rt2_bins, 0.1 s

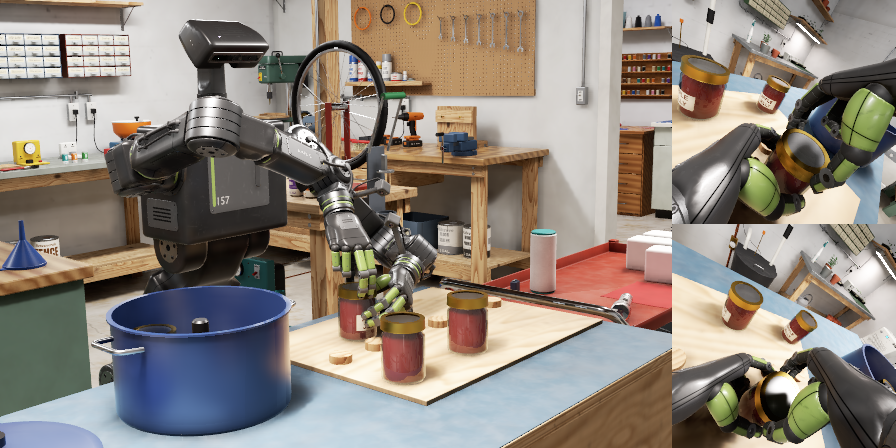R 451 -17 987, 1 0 -100, 88 -48 1, 68, tips 15 5 125, 23 88 125, 6 88 125, -10 40 66, -22 39 59. L 450 -13 936, -35 -83 -43, -92 38 1, 65, tips 16 -8 124, 24 -88 125, 7 -89 126, -10 -43 56, -22 -42 50. Base. Camera 1516 -1179 1383, -68 71 -17, 72 69 -3

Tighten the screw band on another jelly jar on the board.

0 128 128 128 128 128 128 117 128 122 128 127 134 128 128 134 128 128 128 128 128 128 128 128 128 128 128 128 128 122 128 128 128 128 128 128 128 128 128 128 128 128 128 128 128 128 128 128
